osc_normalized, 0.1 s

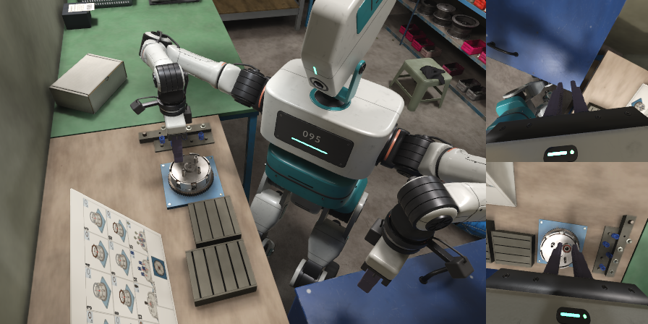R 288 -328 117, 1 -2 -100, -68 -74 1, 25. L 400 249 206, 0 0 -100, 99 -17 0, 20. Base. Camera 787 167 855, -58 -33 -74, -53 85 5

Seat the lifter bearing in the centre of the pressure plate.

[-0.023, 0.060, -0.019, 0.000, 0.000, 0.000, 0.99, 0.000, 0.000, 0.000, 0.000, 0.000, 0.000, 0.69, 0.000, 0.000, 0.000]
